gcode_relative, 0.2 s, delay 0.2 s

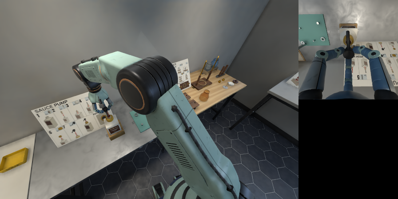R 500 313 290, -1 -1 -100, 32 95 -1, 24, tips 0 -19 147, 18 10 147, -16 10 146. Base. Camera 48 186 795, 64 -21 -74, -31 -95 0

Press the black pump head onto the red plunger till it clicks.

G91 G1 X-0.5 Y-0.8 Z-6.1 A-0.1 B0.0 C-2.0 S8.7
